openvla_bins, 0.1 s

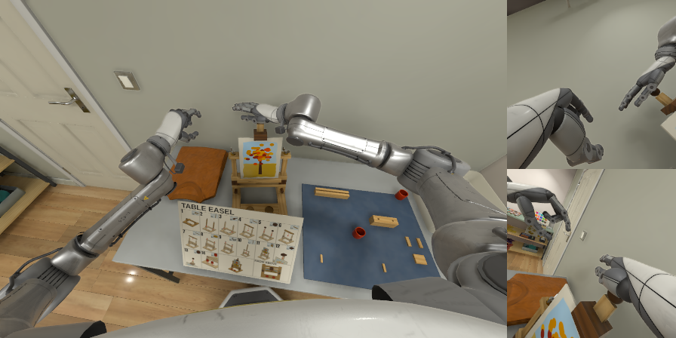R -3 -146 715, -35 46 81, -66 -74 13, 39, tips 30 105 101, 29 155 105, 5 166 110, -19 156 105. L -194 -152 639, 30 -22 93, -20 94 28, 28, tips 14 -20 134, 16 -82 135, 7 -47 80, -11 -44 71. Base. Camera 825, 0 -62 -79

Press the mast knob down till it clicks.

128 132 132 128 128 128 97 128 128 128 128 128 128 128 128 128 128 128 128 128 128 128 128 128 128 70 128 128 128 128 128 128 128 128 128 128 128 128 128 128 128
